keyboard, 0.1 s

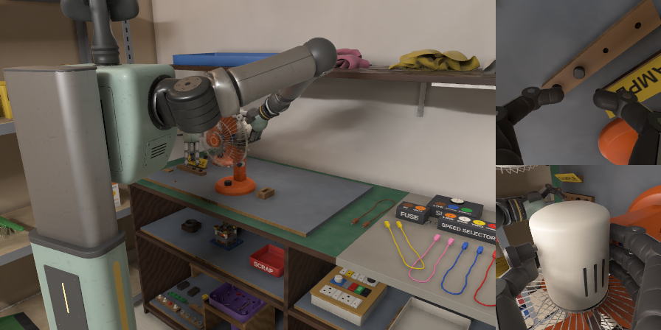R -37 348 1461, -62 59 52, 47 81 -35, 67, tips 0 -47 144, 23 36 146, 0 37 146, -23 38 146. L -257 510 1642, 0 100 0, -8 0 100, 28, tips 0 24 129, 23 -102 129, 0 -22 131, -23 -103 129. Base. Camera 1369, -1 31 95, 100 2 0

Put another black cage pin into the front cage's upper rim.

R> x15 L> f11
